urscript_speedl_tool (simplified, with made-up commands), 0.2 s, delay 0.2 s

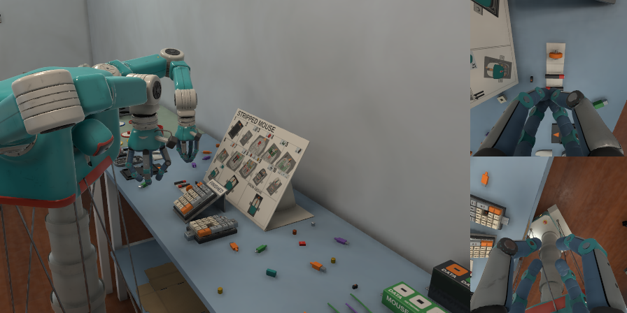R -205 440 981, 1 100 -1, -99 1 -12, 29, tips 0 -21 123, 22 0 123, 0 21 123, -21 0 123. L -161 583 1455, 1 100 0, -25 0 -97, 1, tips 0 7 124, 6 0 125, 0 -7 124, -7 0 124. Base. Camera 702, 0 37 93, 100 -1 0

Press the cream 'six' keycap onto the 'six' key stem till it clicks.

right: speedl(in_tool([0.000, 0.000, 0.000, 0.00, 0.00, 0.00]), a=5)
right: rq_move(196)
right: set_thumb([0.000, 0.000, 0.000])
right: set_index([0.000, 0.000, 0.000])
right: set_middle([0.000, 0.000, 0.000])
right: set_ring([0.000, 0.000, 0.000])
left: speedl(in_tool([-0.006, -0.068, -0.024, -0.08, 0.08, -0.48]), a=5)
left: rq_move(255)
left: set_thumb([0.000, 0.011, 0.004])
left: set_index([0.021, 0.000, 0.008])
left: set_middle([0.000, -0.021, 0.007])
left: set_ring([-0.021, 0.000, 0.007])
set_base([0.000, 0.000, 0.00])
